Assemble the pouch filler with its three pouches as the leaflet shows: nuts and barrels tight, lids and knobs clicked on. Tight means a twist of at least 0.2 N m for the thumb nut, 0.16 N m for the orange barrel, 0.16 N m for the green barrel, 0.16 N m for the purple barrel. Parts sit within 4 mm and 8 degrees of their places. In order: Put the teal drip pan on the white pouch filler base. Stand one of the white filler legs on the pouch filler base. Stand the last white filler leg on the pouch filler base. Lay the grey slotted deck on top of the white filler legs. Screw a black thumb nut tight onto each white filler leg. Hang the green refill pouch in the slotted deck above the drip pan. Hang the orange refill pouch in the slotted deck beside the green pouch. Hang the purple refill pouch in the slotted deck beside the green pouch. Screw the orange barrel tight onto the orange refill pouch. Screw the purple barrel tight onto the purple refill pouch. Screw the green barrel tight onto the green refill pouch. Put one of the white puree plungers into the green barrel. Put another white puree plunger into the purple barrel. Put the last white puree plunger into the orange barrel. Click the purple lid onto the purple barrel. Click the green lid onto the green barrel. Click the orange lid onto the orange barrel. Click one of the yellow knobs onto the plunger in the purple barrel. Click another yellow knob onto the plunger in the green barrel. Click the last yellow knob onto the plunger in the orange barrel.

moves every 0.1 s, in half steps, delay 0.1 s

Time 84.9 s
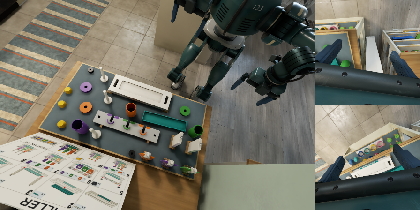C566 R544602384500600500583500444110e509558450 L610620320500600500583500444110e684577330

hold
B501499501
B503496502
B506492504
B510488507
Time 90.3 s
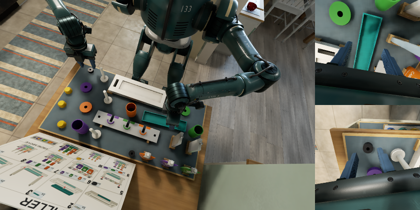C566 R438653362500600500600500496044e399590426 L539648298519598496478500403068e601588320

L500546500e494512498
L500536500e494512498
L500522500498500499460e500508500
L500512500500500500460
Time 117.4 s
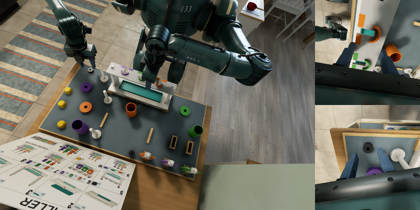C566 R438653362500600500600500496044e399590426 L511629333501600501470501405055e585579321

hold
L500500500
L500500500500500500512
hold
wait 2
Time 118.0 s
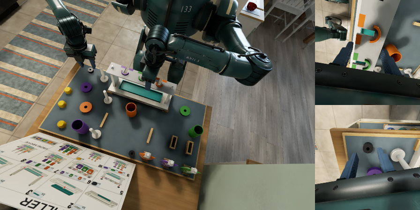C566 R438653362500600500600500496044e399590426 L511629333501600500470501405067e585579321

L500498500
L498488499
L499476494500502500500
L496460479498508496500
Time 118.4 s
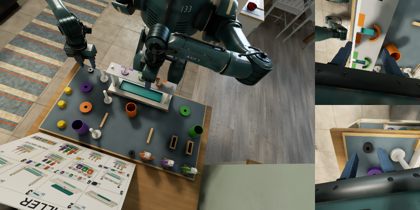C566 R438653362500600500600500496044e399590426 L511627333501600500470501405067e585579321

L492452455496516492477
L482464425493526487500e463478509
L477484399491534483500e450486509
L474516386489538481500e442506506
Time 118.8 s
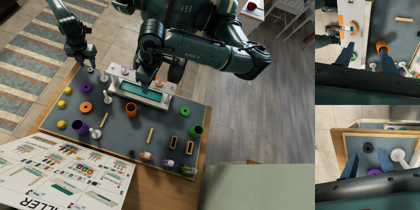C566 R438653362500600500600500496044e399590426 L508619320508600496455500411054e580574322

L474544384486540482500e441520505
L474564386485540483500e441530505
L475574389484538485500e444534507
L473580391483536486500
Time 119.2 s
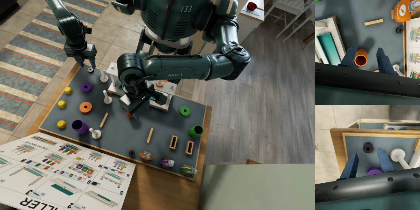C566 R438653362500600500600500496044e399590426 L503629295518597484431501428044e567578323

L472580392483536489500
L475576399482536491500
L477566409483532492500
L482548432486524495500
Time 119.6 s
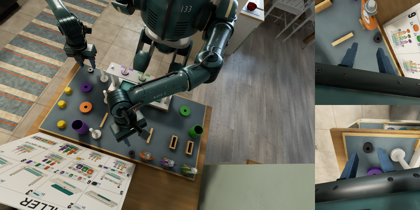C566 R438653362500600500600500496044e399590426 L497645272520592468414500448044e554589326

L488530457490514497500
L493516479494508498500
hold
L498502499
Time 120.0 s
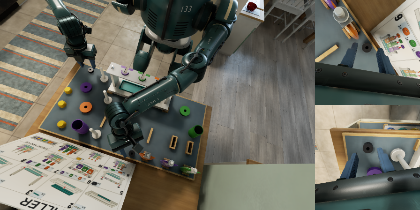C566 R438653362500600500600500496044e399590426 L495651264519590461410501457044e546595330

hold
R500502500 L501504498
R502514501 L500514497
R502526504 L500528497
R502532504 L498534499
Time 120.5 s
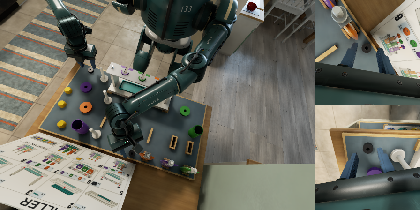C566 R438654362500600500600500496044e399590426 L495652264519590461410500457044e545596330

R502532501 L500532500
R500524500 L500526500
R500516500500500500460 L500518500500500500460
R500508500500500500460 L499508502500500500460
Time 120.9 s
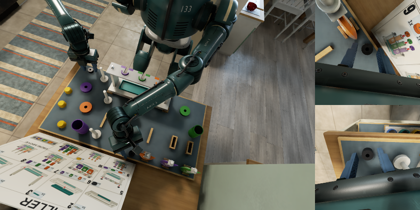C566 R438660363500600500600500496044e399592425 L495659264519590461410500457044e544600331

R500502500500500500460 L500500500500500500460
L500498500500500500465
hold
hold
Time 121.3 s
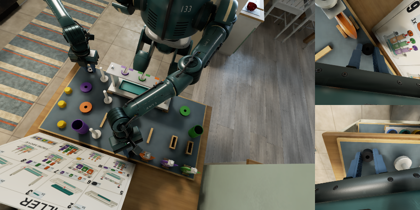C566 R438662363500600501600500496025e399592425 L495660264519590461410500457025e544601331

R501498498 L500498500
R501488498 L500488500
R501474498500498500500 L500472500
R508446496500496500500 L502444501500498500500
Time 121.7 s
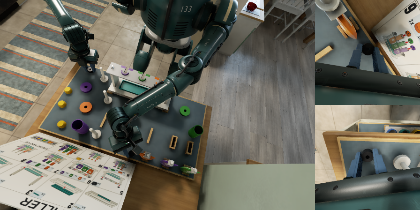C566 R438660363500600500600500496025e399592425 L495658264519590461410500457024e544600331

R513420493500496500500 L505418506500492500500e508450496
R523400487500492500500 L515406519500476500500e508440499
R532392482501488498500 L529408535500456500500
R547394476501484498500e515442451 L544426554502432501500
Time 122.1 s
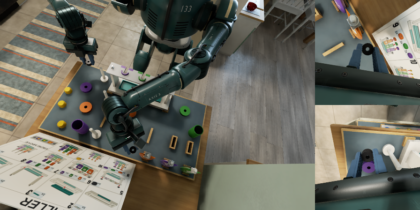C566 R441644361501600500600499500025e399587423 L497643266522590462414500449024e546590330

R561404467500480500500 L553446572502414501500
R576420458500474500500 L559458584501402498500
R585438452501470498500 L560462589501394498500e533472490
R584462454500472500500 L560466589503394500500e547456488
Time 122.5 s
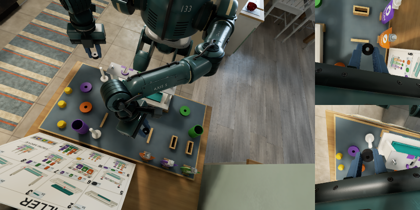C566 R457621352501600501598499519025e404574410 L509628283541590485468499405024e551583328

R575484459500476500500 L558464591503394500500e560440491
R552502472500482497500 L554466593503392500500e577446489
R529510485498490499500 L550466592503392500500e597464486
R513508493 L547468590503392500500e610472489
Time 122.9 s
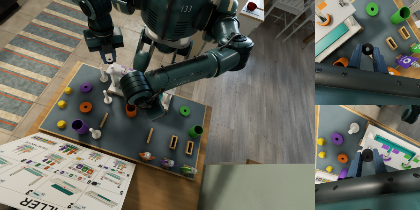C566 R471618345501600501594499535025e413567394 L521620303538590520547499412024e565571326

L547472587502394501500e621472498
L541484578502402501500e620478505
L534498567504416501500e610488512
L523508546504440501500e577494512
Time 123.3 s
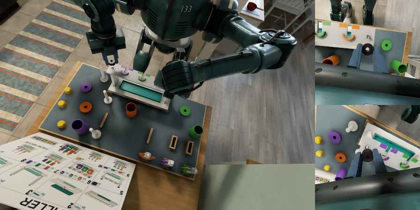C566 R472619344501600500594499535025e414567393 L531615321514590540595500468024e590565326

L512512527502464501500
L506508512500484500500
L502504504
hold
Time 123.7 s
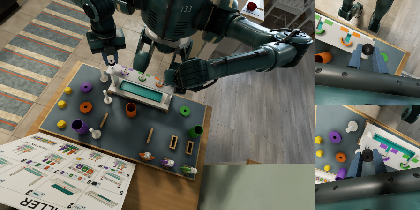C566 R472619344501600500594499535025e414567393 L533617326504590543600500491024e602564328

hold
R497508500 L500510500502500501500
R496518502 L499518502
R499522502 L499520502
R500518500 L500518500
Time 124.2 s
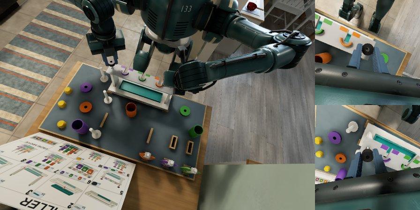C566 R471621345501600501594499535025e413568393 L533619327504590544600501491024e602565327

R500514500 L500516500
R500514500 L500514500
R500512500 L500512500
R500510500 L500510500
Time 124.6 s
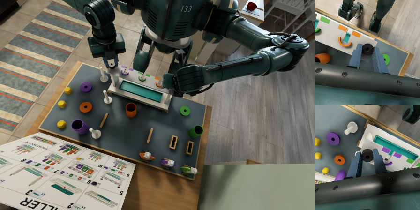C566 R472624345501600501594499535025e413570392 L533623327504590544600501491024e602567327

R500506500 L500506500
hold
hold
R500504500500530500500 L500504500500530500500
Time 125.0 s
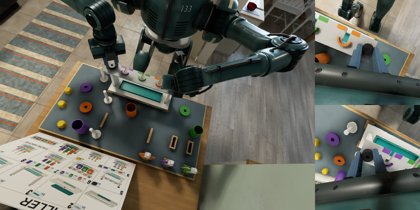C566 R471626345501600500594499535025e413570392 L533624327504590544600500491024e602567326

R500504500500564500500e505488504 L500504500500562500500e453502492
R500504500500586500500 L500504500498578499500
R500504500500600500500 L500504500500582500500
R501504498500606500500e508480503 L500504500500584500500e455500496
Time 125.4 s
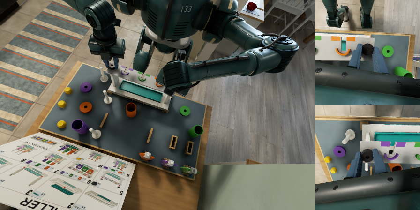C566 R472626345501600500600499495025e413568393 L533624327520590539589500454024e595568325

R501504498502608501500 L498504499500584500500e458482505
R501504498500608503500 L498504499500584500500e463466515
R500504500499608502500 L498504499499586502500e471460521
R498504499500608500500 L500504500499586502500
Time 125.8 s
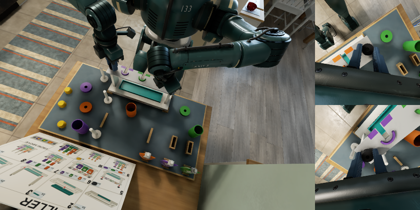C566 R472626345500600501557500418025e415563393 L533624327541590517537501407024e585564326

R498504499502608501500e509478505 L498504499500584500500e490476513
R500504500502608501500 L498504499500584500500e496468518
R500504500500606503500 L500504500500584500500
R500504500502606501500e515476504 L498504499500584500500e520492503
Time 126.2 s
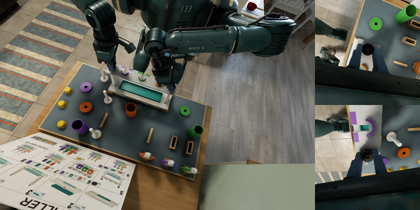C566 R472626344501600500488500401025e417559395 L533624327543590493482501402024e583557329

R500504500502608501500 L500504497502584501500
R499504502502608501500 L498504499499584502500
R499504502502608501500e518474506 L498504499499584502500e546502500
R499504502502608501500 L498504499502584501500
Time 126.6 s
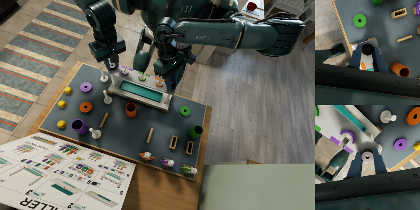C566 R472626344500600500419500441025e420554396 L533624326530590468427501432024e589557330

R499504502502608501500 L498504499502586501500
R499504502503608500500e507490501 L498504499500586500500
R499504502503608500500e497506498 L500504500499584502500
R500502503502606501500e497504498 L500504500502584501500
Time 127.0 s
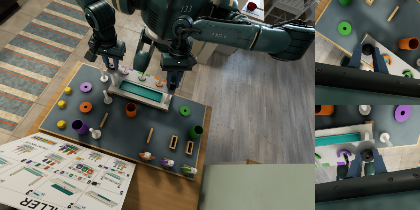C566 R471626344500600500402500519025e423550398 L533624326505590457401501490024e601560330

R500502503502608501500e498502499 L498504499502584501500
R500502503503608500500 L499504502500584500500
R499502502503606500500e501500498 L499504502500584500500
R500502503502606501500e497506498 L500504500502584501500
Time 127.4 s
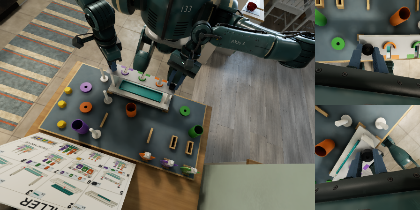C566 R471626344501600500456500590025e423549398 L533624327475590464418500557024e619568332

R500502503502604501500e498502499 L500504500502582501500
R500502503503584500500 L500502500500572500500
R502502501503558500500 L500502500500556500500
R502502501503532500500 L500502500500532500500
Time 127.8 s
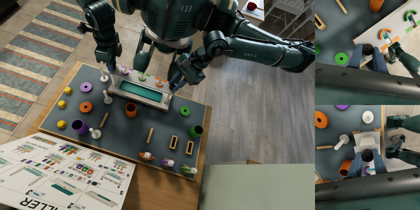C566 R471626344501600500523500597025e422549398 L533624326460590484462500592024e630577336

hold
hold
R500502503501500498510 L500502500500500500510
R500502503501500498509
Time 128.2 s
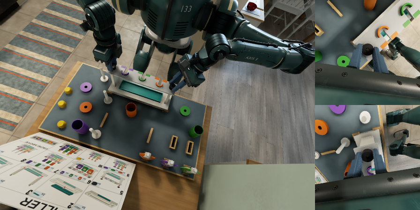C566 R471626344500600500532500595025e423548398 L533624327458590487470500595024e631579336

hold
hold
R501500498500494500500 L500500500500496500500
R498500499500468500500 L500500500502470497500
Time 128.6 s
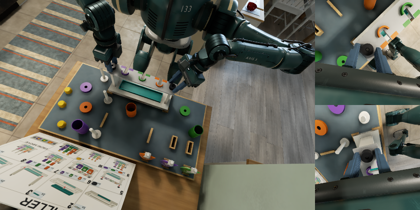C566 R471626345501600501532499595034e423548398 L533624327458590487470500595034e631579336

R498500499500440500500 L500500500503440492500
R498500499500420500500 L497500500505418491500
R500500500500410500500 L497502500509404492500e430448479
R500498500500406500500 L500500500511398493500
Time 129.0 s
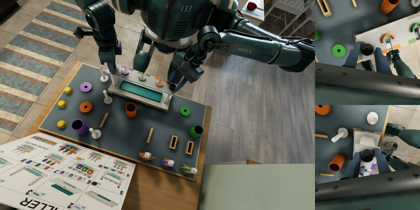C566 R471626345500600501483499599034e421552397 L533625327473593473428499570034e625573333

R498498499500404500500e488518496 L500500500512396494500e423454488
R498500499500404500500 L500500500515394497500
R500500500500402500500 L500500500514394498500
R500500500501402498500 L500500500513394503500e453478499
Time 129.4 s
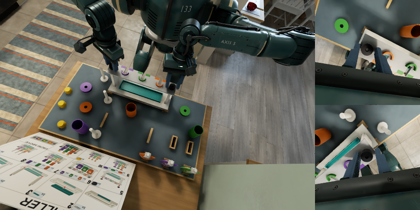C566 R471626345500600501421499561034e418557396 L533625326501596473400500497034e608564330

R498500499501402498500 L500502500512394504500
R498500499498402499500e492516497 L500500500512394507500
R500500500498402499500 L500502500510396510500
R500500500500402500500 L500502500507396511500e504492505
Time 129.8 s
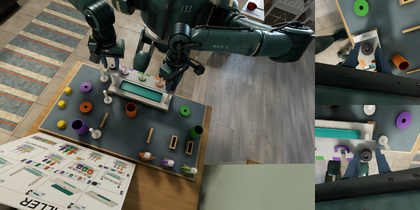C566 R471626344500600501400500490034e416561394 L533625326514598489434500425034e600561329

R500500500500404500500 L500502500506394512500
R500500500500404500500 L500500500502394514500e518490509
R500500500500402500500 L500500500500396513500
R500500500500402500500e496512495 L502502501497396513500e522486514
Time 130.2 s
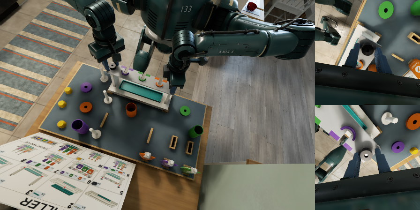C566 R471626344500600500434500425034e414566393 L533625326508600501509500400034e602559331

R500502500501402498500 L500502500496394512500
R500500500500402500500 L500500500497396508500e511478519
R498500499500402500500 L500500500498396503500
R500500500500402500500e498512496 L500498500499394502500e495472519
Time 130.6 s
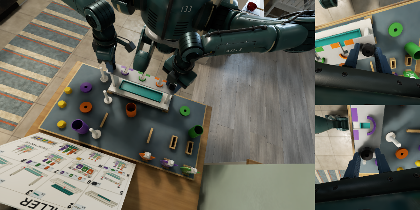C566 R471626344500600500503500400034e413569392 L533625326500600501578500438034e606555334

R500500500500402500500 L500500500500394500500
R500500500500402500500 L499500502500396500500e490470520
R500502500500402500500 L500500500500396500500
R500500500500404500500 L500500500500394500500
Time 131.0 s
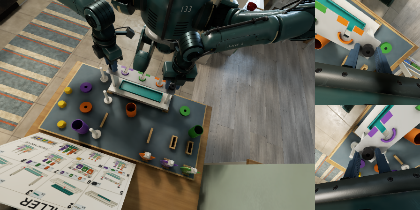C566 R471626344500600500564500423034e412573391 L533625327500600501600500504034e605549338

R500500500502406501500e498508496 L500500500502396501500e494486511
R500500500502420501500 L500500500500416500500e499494504
R500500500500440500466 L502500501500440500466e502506497
R500500500500466500500 L500500500500466500500
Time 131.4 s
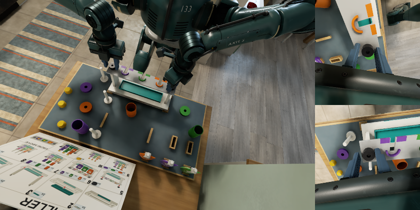C566 R471626344500600500599500487034e412575390 L533625326500600501567500574034e603545341

hold
hold
R500500500500504500500 L500500500500504500500
R500500500500528500500 L500500500500528500500
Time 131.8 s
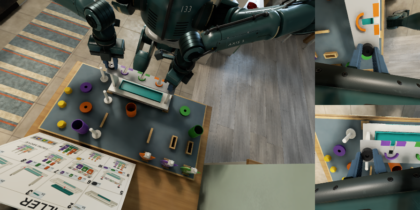C566 R471626344500600500600500496024e412576390 L533625326500600501559500580023e603546340

R500500500500558500500 L500500500500558500500
R500500500500582500500 L500500500500584500500
R500500500500594500500e504482505 L500500500500600500500
R500500500500600500500 L500500500500606500500e509526482
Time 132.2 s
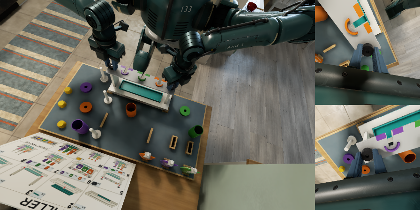C566 R471626344500600501587500450024e412575390 L533625327500600501591500542023e605550337

R500500500500602500500 L500500500499608502500
R500500500497602500500 L498500499499606502500
R501500498499602502500 L498500499500606500500e505524486
R500500497499600502500 L498500499499608502500
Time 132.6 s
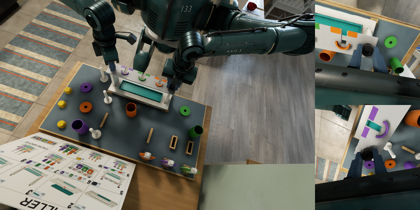C566 R471626345500600501526501403024e413571392 L533625327501600501593500462023e607557333

R498500499497600500500e504480508 L498500499500608503500e507524488
R498500499497602500500 L498500499500606503500
R500500500499602502500 L499500502499606502500
R500500500499602502500e506480505 L499500502500608500500e503522490
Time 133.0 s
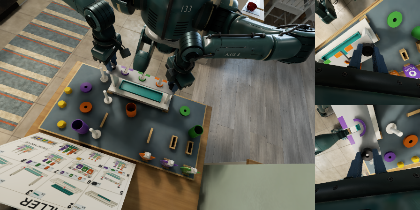C566 R471626344501600501451501413024e414568393 L533625326501600501535500406023e608562330

R498500499499602502500 L499500502502608501500
R498500499499600502500 L497500500502608501500e503520492
R498500499499600502500e509478507 L500502500500608500500
R499502502500602503500 L500500500500606500500
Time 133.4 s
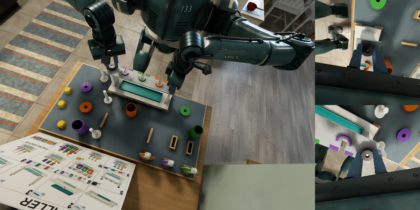C566 R471626344501600501404501472024e415564394 L533625327501600500454501411023e608567328

R500502500500602503500 L500500500502606501500
R499502502500602503500 L500500500502608501500e502518494
R499502502502600501500e514474505 L499500502499608502500
R499502502502600501500 L499500502499608502500
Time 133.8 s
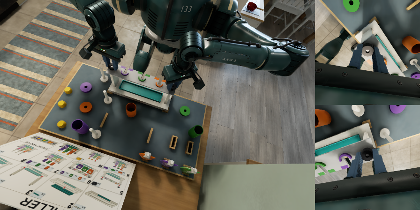C566 R471626344501600500412501548024e417560395 L533625327500600500404501473023e608571326

R500502500502602501500 L498500499500608500500
R500502500502602501500 L498502499502606501500e501516496
R499502502502602501500 L500502500502606501500
R500502503502600501500e521470506 L499500502500608503500
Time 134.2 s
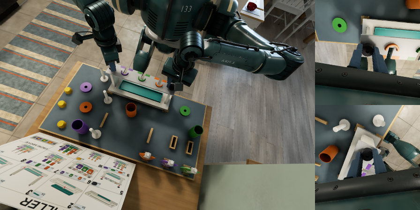C566 R471626344501600500472500596024e419554397 L533625326500600500415500552023e608575325

R502502501502598501500 L499500502502606501500
R502502501502582501500 L499500502500586500500
R499502502503560500500 L497500500502562501500
R499502502503534500500 L498500499502534501500
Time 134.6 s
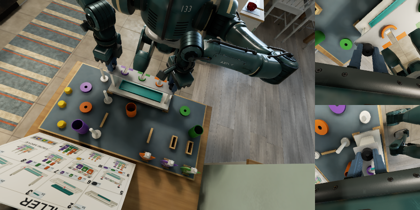C566 R471626344501600500538500593024e423549398 L533625327500600500469500595023e608579324

hold
R502502501500502500500
hold
R500502500
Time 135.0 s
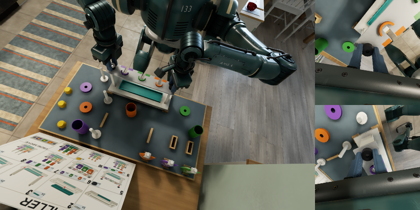C566 R471626344500600500547500588024e424547399 L533625326500600501478499598023e608580324

R500502500501498498510 L499500502499500502511
hold
hold
hold
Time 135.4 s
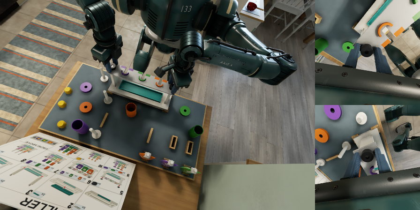C566 R471626345501600501547499588034e424548398 L533625327500600500479500598034e608580324

R500500500500496500500 L500502500500496500500
R500500500500472500500 L500502500500472500500e500490503
R500500500500442500500 L500500500502442501500
R498498499500420500500 L500498500502418501500
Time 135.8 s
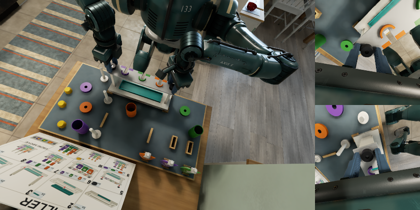C566 R471626345501600501533499595034e423548398 L533626327500600500464500593034e608579324

R498500499500406500500 L500500500500402500500e501482506
R500500500498400499500 L500500500500396500500
R500500500498400499500e486520495 L500500500500394500500e501480506
R498500499500400500500 L500500500501392498500
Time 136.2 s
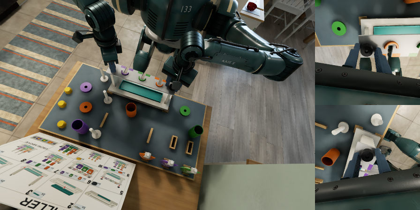C566 R471626344501600501462500592034e420554397 L533625327499600500410499543034e609576325

R500500500500400500500 L500500500500394500500
R500500500500400500500 L498500499500394500500e499480507
R499500502500400500500 L500500500500394500500
R498500499500400500500e490518497 L500500500500394500500
